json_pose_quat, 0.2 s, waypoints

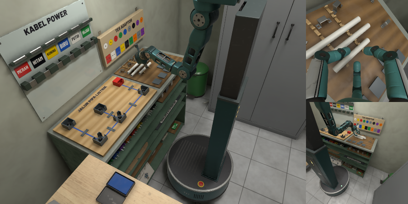R 544 -162 944, 29 -60 -75, -92 -38 -5, 35, tips 0 -26 152, 22 13 152, -23 13 152. Base. Camera -208 988 1823, 38 -62 -68, -88 -47 -6
{"arm": {"position": [0.544, -0.162, 0.944], "rotation": [0.176, 0.772, -0.528, 0.306], "gripper": 0.035, "thumb": [0.000, -0.026, 0.152], "index": [0.022, 0.013, 0.152], "middle": [-0.023, 0.013, 0.152]}, "base": [0.000, 0.000, 0.000]}

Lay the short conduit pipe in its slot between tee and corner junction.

{"arm": {"position": [0.544, -0.166, 0.936], "rotation": [0.177, 0.769, -0.531, 0.309], "gripper": 0.036, "index": [0.023, 0.013, 0.152], "middle": [-0.023, 0.014, 0.153]}, "base": [0.000, 0.000, -0.001]}
